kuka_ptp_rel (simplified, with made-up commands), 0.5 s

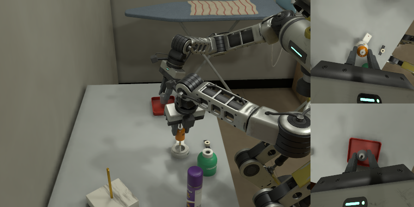R joints 54 36 -47 101 -126 94 27, 521 -172 61, 33 12 -93, 33 -94 0, 30. L joints 87 38 -84 89 97 -77 150, 507 108 100, 6 -33 -94, -99 -17 0, 30. Torso joints 228. Base. Camera 662 963 769, -8 -83 -55, -99 11 -3

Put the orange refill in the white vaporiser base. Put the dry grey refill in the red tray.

R: PTP_REL {A1 -1.67, A2 0.13, A3 -0.81, A4 -0.61, A5 -1.22, A6 -2.26, A7 -0.32}
R: GRIP(26.3)
L: PTP_REL {A1 -3.13, A2 -0.25, A3 -3.41, A4 -0.66, A5 -1.90, A6 5.15, A7 -1.65}
L: GRIP(27.1)
SET_torso({t1 -1.9})
